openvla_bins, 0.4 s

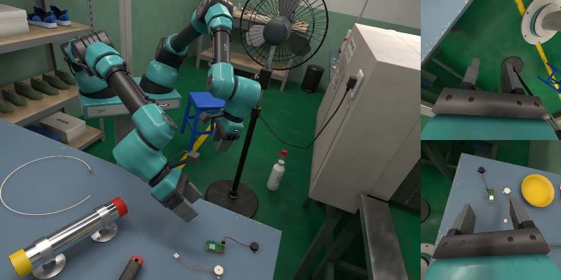R -45 161 654, 68 71 20, -6 33 -94, 68. L 31 9 868, -35 79 51, -29 -61 74, 44. Camera 630, 14 -82 -55

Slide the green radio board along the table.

155 161 141 140 182 139 184 125 147 132 116 163 157 118
